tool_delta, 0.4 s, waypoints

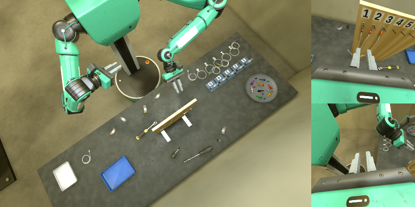R -229 633 326, 53 48 70, 80 -1 -60, 16. L 72 831 269, 37 58 -73, -86 -9 -51, 16. Base. Camera 1183, -7 97 22, 100 8 0

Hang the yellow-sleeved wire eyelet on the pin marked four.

R501501502500500500500 L461387501514486423500 B500500500
